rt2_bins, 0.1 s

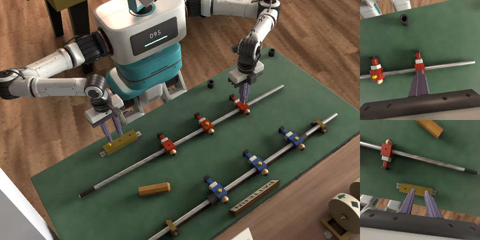R 321 -308 79, 4 2 -100, 7 -100 -2, 32. L 452 198 66, 0 0 -100, 2 100 0, 0. Base. Camera 1186 -495 1172, -56 30 -77, 55 84 -7

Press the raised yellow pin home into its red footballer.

0 126 122 124 128 130 124 191 128 128 128 128 128 128 255 128 128 128
